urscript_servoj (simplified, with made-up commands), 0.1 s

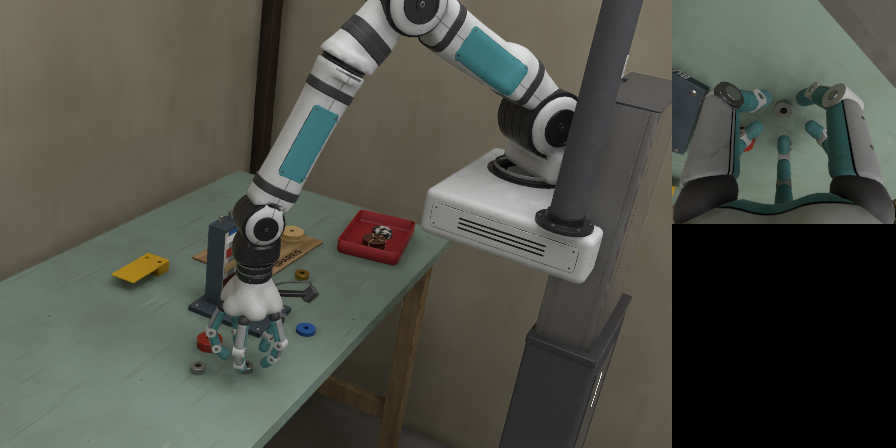R joints -54 52 104 0 24 -22, 358 411 39, 0 0 -100, 24 97 0, 58, tips 0 -37 147, 35 -11 146, 22 30 147, -22 30 146, -35 -11 147. Torso joints 788. Camera -269 1315 789, 43 -80 -41, -85 -52 12
servoj([-0.9431, 0.9023, 1.8116, -0.0037, 0.4214, -0.3866])
rq_move(162)
set_thumb([0.000, -0.037, 0.147])
set_index([0.035, -0.011, 0.146])
set_middle([0.022, 0.030, 0.147])
set_ring([-0.022, 0.030, 0.146])
set_little([-0.035, -0.011, 0.147])
set_torso([0.788])

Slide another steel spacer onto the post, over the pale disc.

servoj([-0.9420, 0.9199, 1.8024, -0.0036, 0.4126, -0.3876])
rq_move(167)
set_thumb([0.000, -0.034, 0.147])
set_index([0.032, -0.010, 0.146])
set_middle([0.020, 0.027, 0.147])
set_ring([-0.020, 0.028, 0.146])
set_little([-0.032, -0.010, 0.147])
